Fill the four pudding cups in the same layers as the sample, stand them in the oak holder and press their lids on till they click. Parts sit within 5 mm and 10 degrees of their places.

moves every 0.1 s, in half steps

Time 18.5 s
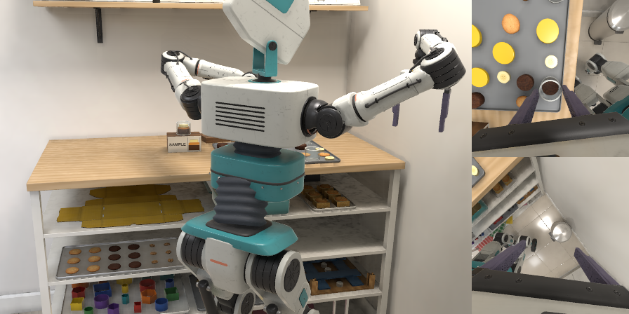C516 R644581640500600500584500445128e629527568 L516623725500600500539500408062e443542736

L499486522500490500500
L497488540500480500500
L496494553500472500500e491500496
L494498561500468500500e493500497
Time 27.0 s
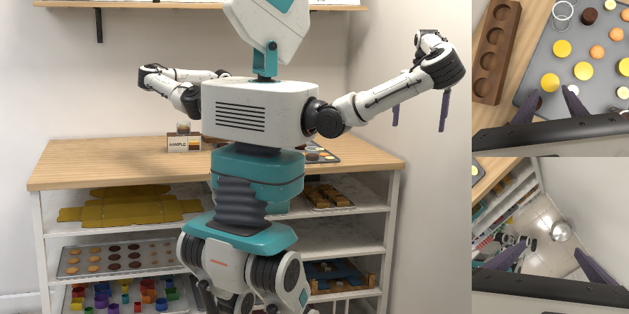C516 R644581640500600500584500445128e629527568 L502623777523595520568499427061e421556726

L431516535506500496500
L452518522
L474512513
hold
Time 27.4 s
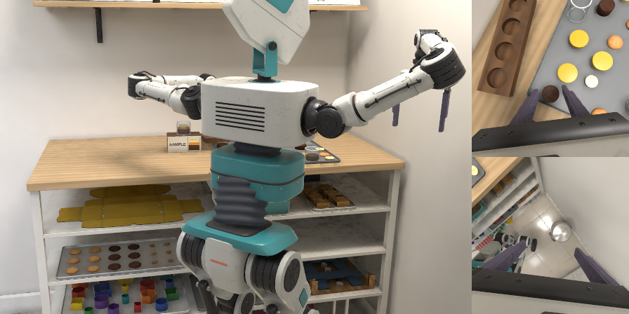C516 R644581640500600500584500445128e629527568 L491626782525594523568500426061e414562721

hold
hold
hold
L500512500501500498500
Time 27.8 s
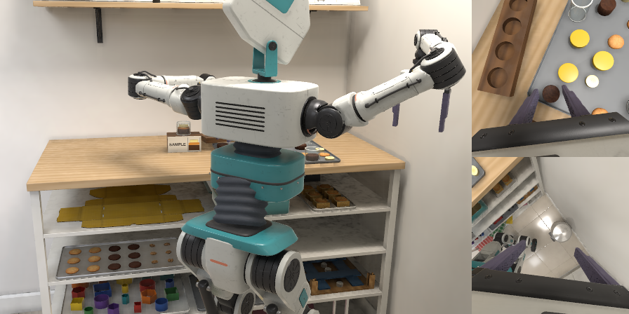C516 R644581640500600500584500445128e629527568 L491626782525594523568500427061e415561721

L498522499
L499522497
L501518498
L500512500
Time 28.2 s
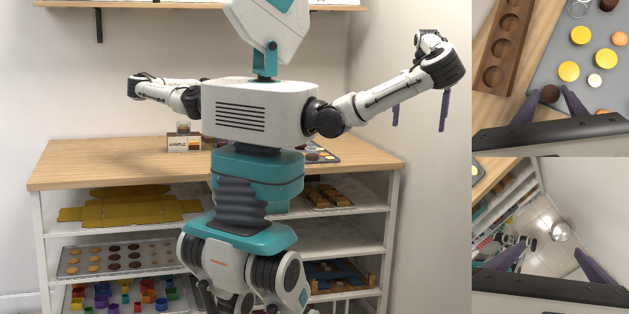C516 R644581640500600500584500445128e629527568 L491631782526594523568500427061e414562721

L499506502
hold
hold
L502500501500500500485
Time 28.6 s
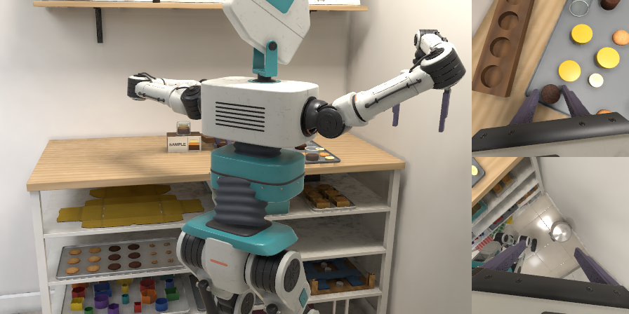C516 R644581640500600500584500445128e629527568 L491632782526594523568500427061e414563721

hold
L500500500
hold
hold
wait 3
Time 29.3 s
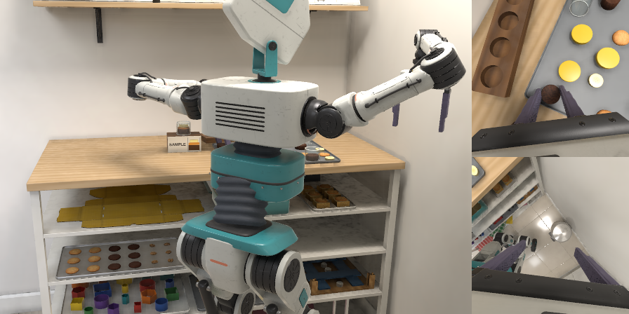C516 R644581640500600500584500445128e629527568 L491632782526594523568500427048e414562721

L506482501
L515466505
L539460511
L561462517
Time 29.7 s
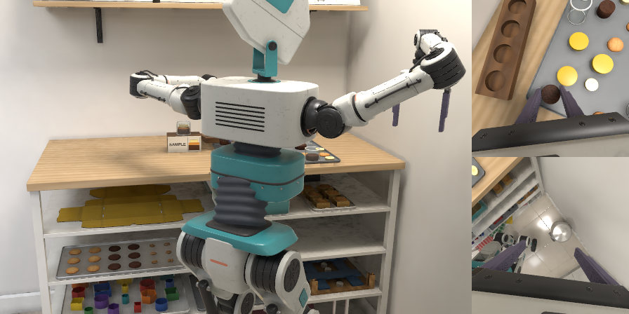C516 R644581640500600500584500445128e629527568 L495626783526594523568500427048e417560724

L581468526
L594474530
L600478530
L600482530
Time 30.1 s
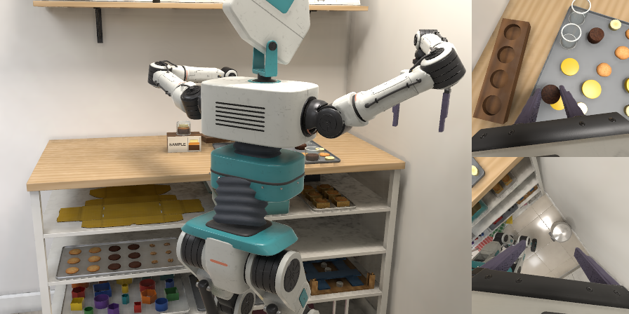C516 R644581640500600500584500445128e629527568 L515620789525594523568500427048e434551735

L600486530
L600488530
L602490531
L599494530
